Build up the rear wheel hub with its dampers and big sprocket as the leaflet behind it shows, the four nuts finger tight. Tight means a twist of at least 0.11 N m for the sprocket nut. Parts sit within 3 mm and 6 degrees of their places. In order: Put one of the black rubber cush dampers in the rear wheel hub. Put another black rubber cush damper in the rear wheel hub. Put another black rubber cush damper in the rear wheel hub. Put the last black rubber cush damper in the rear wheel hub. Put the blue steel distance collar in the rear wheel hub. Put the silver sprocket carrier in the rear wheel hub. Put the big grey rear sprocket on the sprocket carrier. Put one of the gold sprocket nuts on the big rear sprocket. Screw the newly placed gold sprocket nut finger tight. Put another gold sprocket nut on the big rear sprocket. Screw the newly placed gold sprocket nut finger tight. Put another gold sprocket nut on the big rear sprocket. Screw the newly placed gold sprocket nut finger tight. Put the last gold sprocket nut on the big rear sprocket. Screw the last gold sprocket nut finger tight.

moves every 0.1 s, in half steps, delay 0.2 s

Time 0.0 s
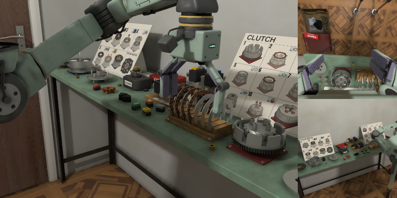C518 R523546387500600500436500577120e471506457

hold
B501501500
B503505500
B506510499
B509515498
B513519498
B516523498
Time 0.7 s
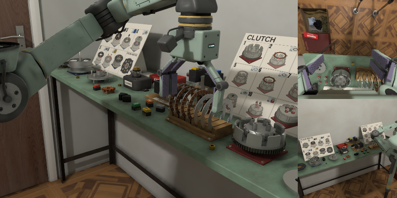C518 R523546389500600500436500577120e471506460

B518528497
B520532497
B522534497
B524537496
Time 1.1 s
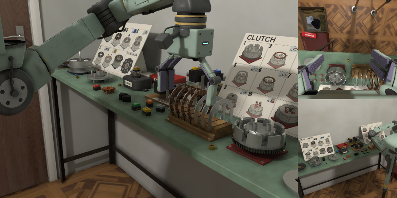C518 R522546399500600500436500577120e470506470

B526540496
B528542496
B528542496
B528543495
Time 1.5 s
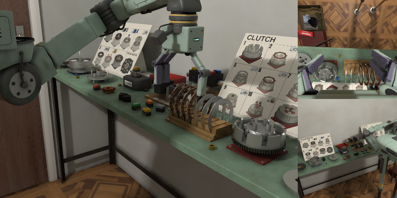C518 R520546416500600500437500578120e469506488

B529544495
B529545496
B528543496
B527541496
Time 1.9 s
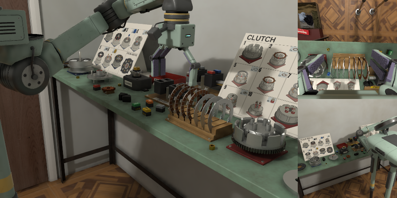C518 R518546436500600500438500579120e469506509

B526540496
B525538496
B522534496
B520531497
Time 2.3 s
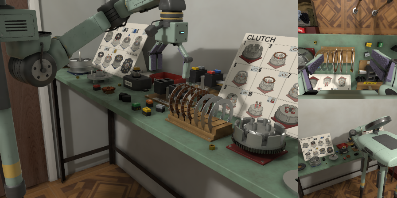C518 R517546456500600500439500579120e468506529

B517527498
B515523498
B512519498
B510514498
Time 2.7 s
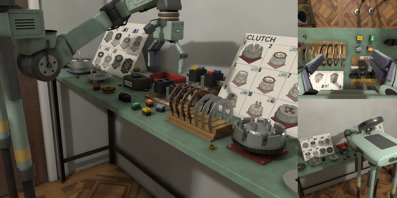C518 R516546470500600500440500580120e468506544

B506509499
B503505500
hold
hold
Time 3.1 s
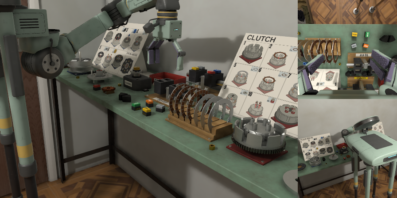C518 R515546478500600500440500580120e467506552

hold
R514500512500484500460
R531500529500462500460
R553500547500438500460
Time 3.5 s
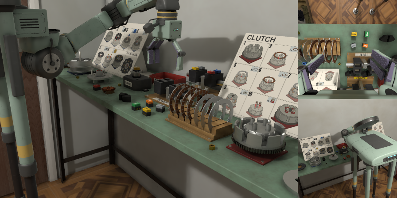C518 R515546478500600500440500580120e467506552

R570498562500420500460e500502502
R580498572500408500460e508512500
R582502574500404500460e510506494
R582504572502404498460
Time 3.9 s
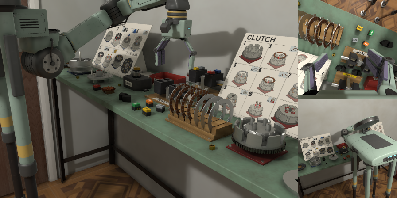C518 R526546487500600500413500549101e466505552

R582506572502404498466
R578524568502410498500
R572544564500416498500
R555568548500438498500
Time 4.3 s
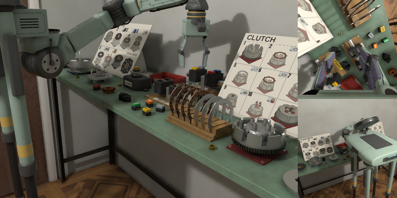C518 R545547504499600500404499473060e470506548

R533580529500462498500
R516570512502482498500
R504548504
R500522498
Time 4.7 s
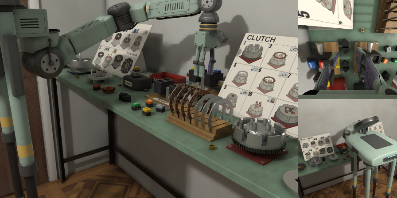C518 R555559512499600499421499439049e473511548

R500512498
hold
hold
hold
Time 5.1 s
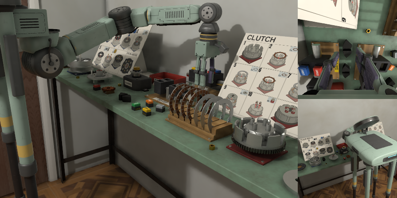C518 R556566513500600500423500437049e474514550

hold
hold
R494512508490498494500
R490526514484496488500
R494542512488496490500
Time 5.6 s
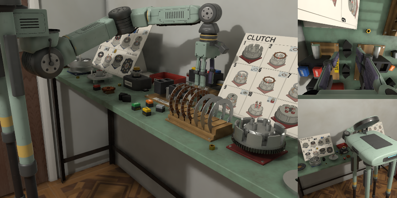C518 R555567513502600498423500437049e472515552

R500548500
R504546494498500500500
R502536498
R500522500
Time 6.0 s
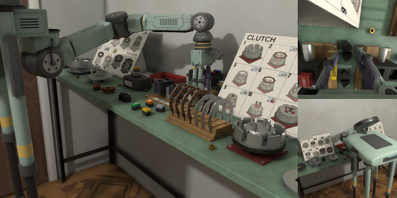C518 R555575514506600493424500435049e469519557

R500510500
hold
hold
R500500500500500500460
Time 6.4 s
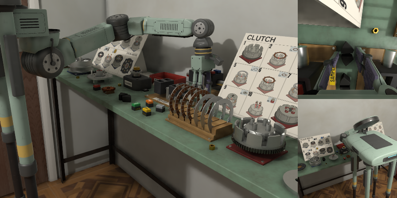C518 R555579514506599492424500435049e469521558

R500500498500500500460
R500500498500500500460
R500500500500500500460
R500500500500500500463
hold
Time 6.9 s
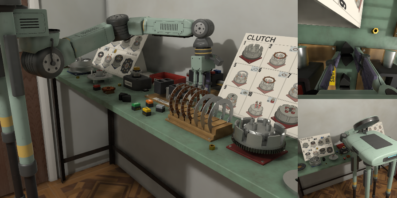C518 R555580514506599492424500435038e470521558

hold
hold
hold
hold
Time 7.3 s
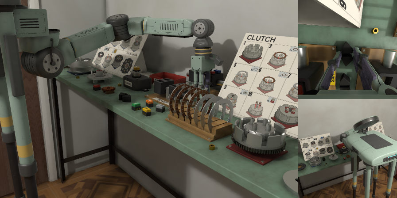C518 R555579514506599492424500435034e470521558

R500478500
R500452500
R500420500
R498402504
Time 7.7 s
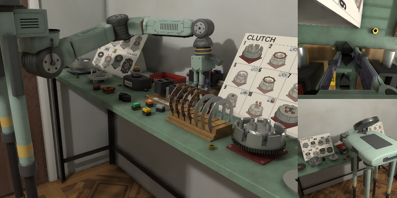C518 R555577514506599492424499435033e469519557

R486394516
R465404531e472468509
R440434554e449492539
R420462574500502500500e424498558
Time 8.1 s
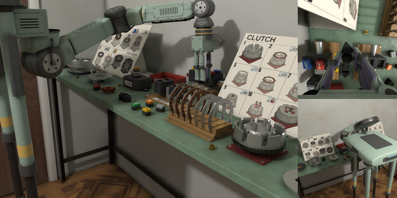C518 R553556516506599492424500435033e466511556

R410484586e408500563
R403496589e400504561
R404502587
R404502587500502504500
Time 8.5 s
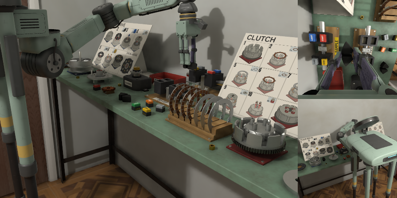C518 R538549529507599492423501436033e453511566

R406502585
R404502587500502502500
R406502587e393504519
R404502587e394504513
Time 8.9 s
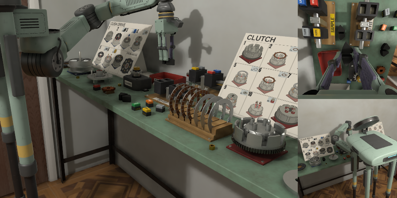C518 R516549550506599492423500437033e426514578

R404502587500502502500
R406502587
R408502585
R404500587e414516494
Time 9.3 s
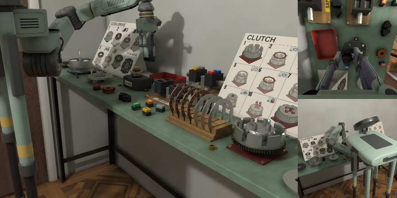C518 R498549567507599492422500437033e409515580

R406500585e420504486
R408500585500502502500e425486476
R408500585e431480472
R408500585e439492476
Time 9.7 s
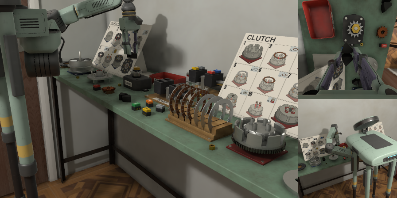C518 R476549588506599491422499438033e386517578

R406500585502502500500e448510485
R406502585e455500481
R408500585e465484477
R408498585e474490483
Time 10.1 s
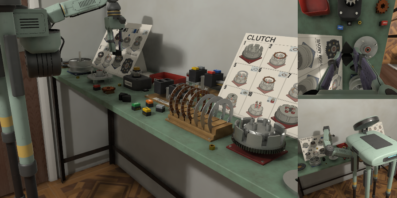C518 R456549607506599491421500439033e375517574

R406500585500502502500e484504494
R408502583e492508500
R408502585e500506502
R412502584
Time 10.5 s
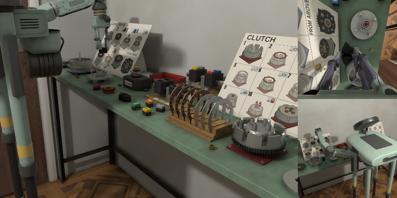C518 R436549625506599491420499440033e371517572

R426506572502502500500
R442514556
R467524533
R488528514
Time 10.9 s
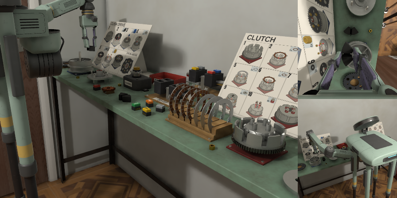C518 R419550642506599491419499441033e373518573

R498520504
R500510502
hold
hold
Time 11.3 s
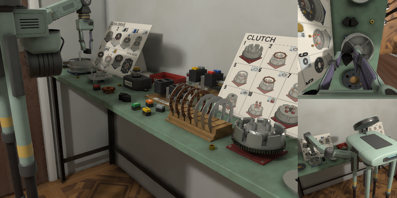C518 R416554645506599491419499441033e372520574

hold
R496510498500498500500
R492520498e486498492
R492528500e486492490
R496528500502500500500
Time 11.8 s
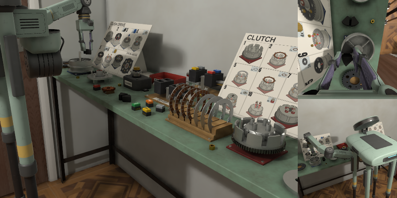C518 R416555645506599491420499440033e371521574

R500528498
R500526500
R500522500
R500516500
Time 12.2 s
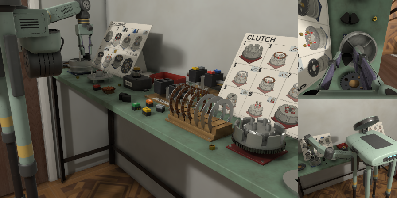C518 R414561644506600492420500440033e368521572

R500510500
hold
hold
hold
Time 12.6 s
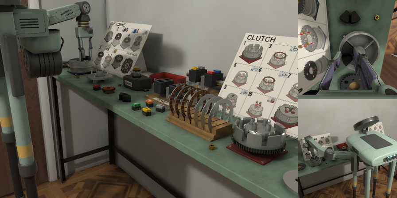C518 R414564644506600492420500440033e367522572

R502502502498500500510
R504498502500500502508
R504490502510500506500
R504484498516500510500
R500484498512500508500
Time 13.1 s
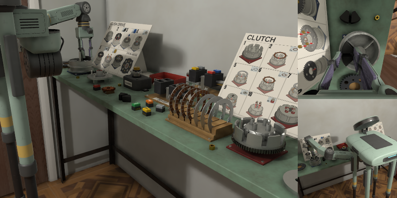C518 R415564645505600492420499440038e368522572

R500490500506500504500
hold
hold
R500500500500500500460
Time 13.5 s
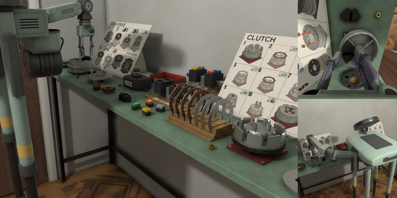C518 R415562644500600500420500440041e366519570

R500500500
hold
hold
hold
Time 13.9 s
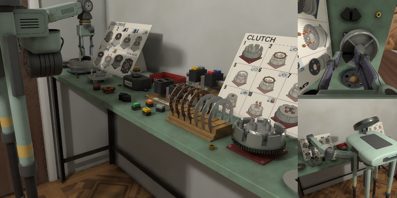C518 R415561645500600501420500440036e366519570

hold
hold
hold
R500502500
